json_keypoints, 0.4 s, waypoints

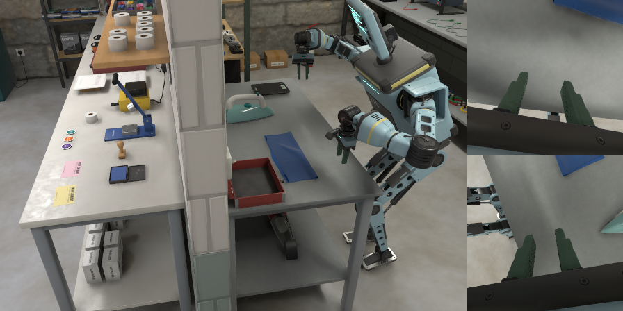R 390 -328 229, 9 49 -86, 98 -18 0, 28. L 401 272 100, 0 -8 -100, 1 -100 8, 47. Base. Camera 1096 1687 1074, -13 -83 -53, -99 17 -2
{"right": {"points": [378.8, -386.9, 332.3, 366.1, -323.2, 228.5, 413.7, -332.1, 228.5]}, "left": {"points": [401.2, 282.4, 220.1, 401.4, 239.2, 103.3, 400.8, 305.5, 97.7]}, "base": [0.0, 0.0, 0.000]}

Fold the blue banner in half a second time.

{"right": {"points": [379.0, -386.8, 332.3, 366.3, -323.1, 228.5, 413.9, -332.0, 228.5]}, "left": {"points": [401.4, 282.4, 220.1, 401.5, 239.2, 103.3, 401.0, 305.6, 97.7]}, "base": [44.7, 0.0, 0.000]}
